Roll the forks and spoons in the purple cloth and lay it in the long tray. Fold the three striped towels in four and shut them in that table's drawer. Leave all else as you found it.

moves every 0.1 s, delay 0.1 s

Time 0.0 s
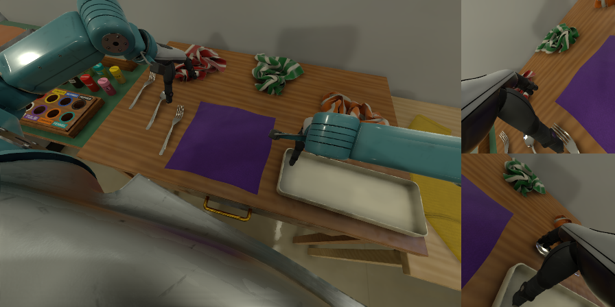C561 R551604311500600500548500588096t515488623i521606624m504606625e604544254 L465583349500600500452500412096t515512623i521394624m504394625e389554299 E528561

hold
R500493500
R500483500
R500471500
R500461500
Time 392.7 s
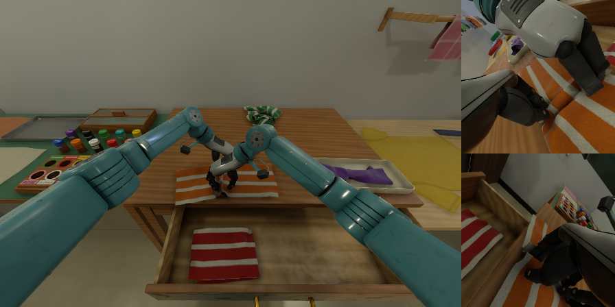C542 R495614332499600500400499503026t515526624i521567625m504567625e570579286 L495616356501600500400501503000t516464625i522449626m504453626e444560296 E500542

R500507500
R500509500
R500507500
R500504500
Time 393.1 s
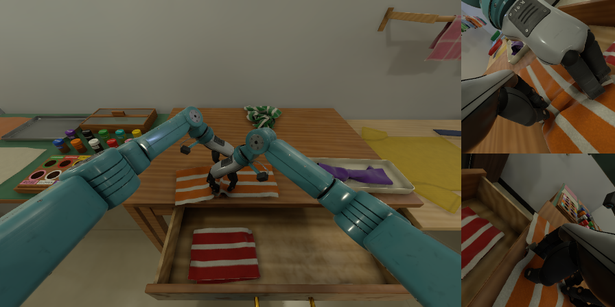C542 R495617332499600500400499503026t515526624i521567625m504567625e570580286 L495616356501600500400501503000t516464625i522449626m504453626e444560296 E500542

R500504500
L500501500
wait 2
Rt500503500i500498500m500498500
Rt500505500i500495500m500496500
Rm500496500
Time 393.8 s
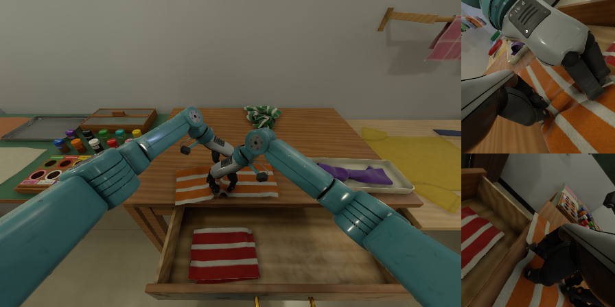C542 R495617333499600500400499503025t515526624i521566625m504567625e569580286 L495616356501600500400501503000t516463625i522449626m504453626e443560296 E500542

Rt500505500i500495500m500496500
Rt500505500i500495500m500496500
Rt500506500i500495500m500496500
Rt500506500i500495500m500496500
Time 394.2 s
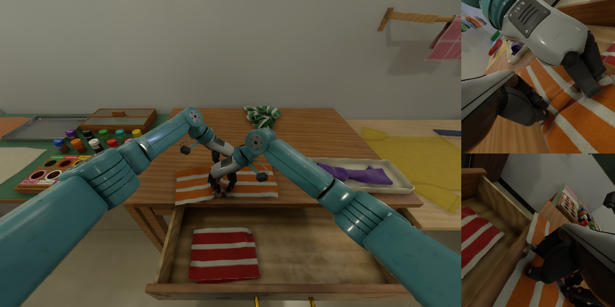C542 R495617333499600500400499503015t515530625i521560626m504561625e569580286 L495616356501600500400501503000t516463625i522449626m504453626e443560296 E500542

Rt500506499i500494500m500495500
Ri500494499m500495500
Rt500501499i500493499m500495500
Ri500493499m500495500
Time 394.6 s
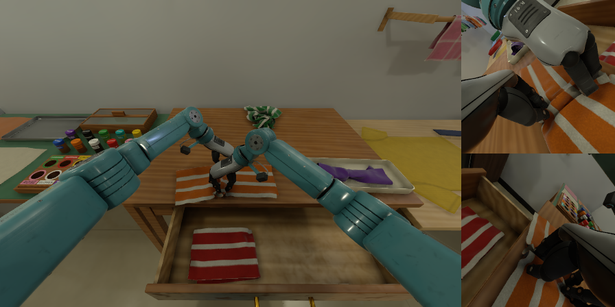C542 R495617333499600500400499503007t515533625i521555626m504556625e569580286 L495616356501600500400501503000t516463625i522449626m504453626e443560296 E500542

Rm500495500
Rm500494500
Ri499499499m500494499
Rt501507498i499495498m500497498
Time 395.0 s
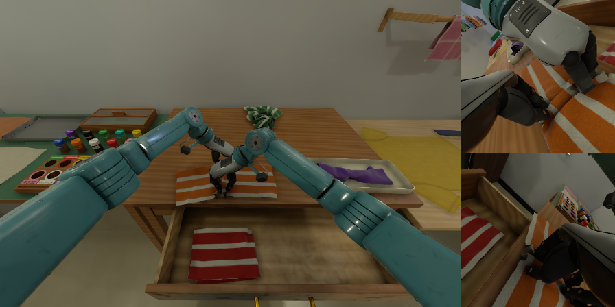C542 R495617333498600500400498503005t514531625i522551626m504551626e569580286 L495616356501600500400501503000t516463625i522449626m504453626e443560296 E500542

Rt503519494i498488495m501495496
Rt504528489i498481491m501492495
Rt505530487i498480490m501491495
hold
hold
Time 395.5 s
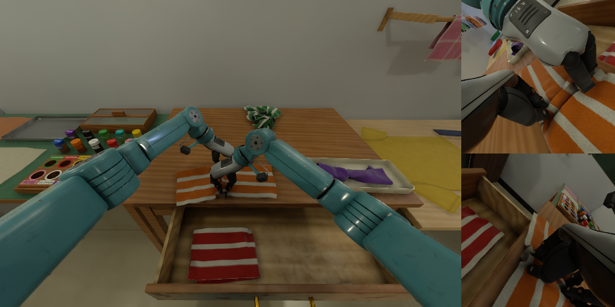C542 R495617333499600500400499503001t514534624i521550625m505550625e569580286 L495616356501600500400501503000t516463625i522449626m504453626e443560296 E500542

R501500500 L500497500
R501495500i497480490 L500493500
R500488499 L500487500
R500483499 L500484500
R500481500t504530487e502489506 L500482499
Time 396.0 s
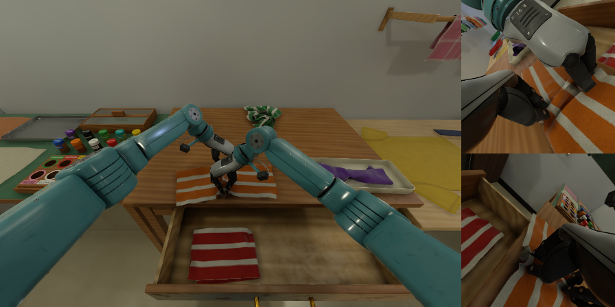C542 R495614332499600500400499503000t514534624i522549625m505550625e570580286 L495613356501600500400501503000t516464625i522449626m504453626e442559296 E500542

R500481500 L500483499
R500480500 L500483500
R500481499m500490495 L500483500
R500481500 L500482499
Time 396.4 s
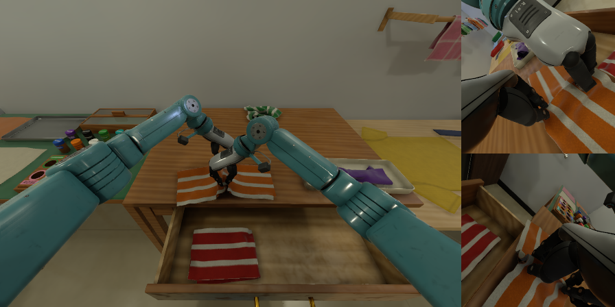C542 R495607332499600500400499503000t514534624i522549625m505550625e571576288 L495606356501600500400501503000t516464625i522449626m504453626e440556296 E500542

R500482499 L500483499
R500485500 L500487500
R500491500m498491495 L500491500
R500496500
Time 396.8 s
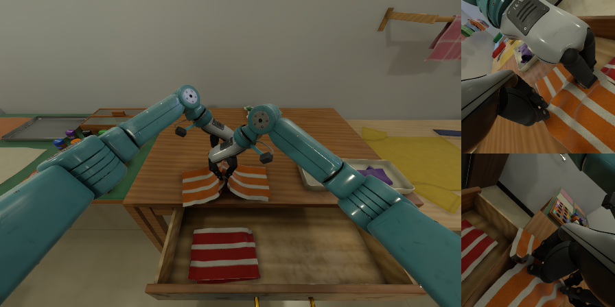C542 R495599332499600500400499503000t515534624i522549625m507550625e571573290 L495599355501600500400501503000t516464625i522449626m504453626e438554297 E500542

Ri497480490
hold
hold
Rm500490495
R500498500 L500498500
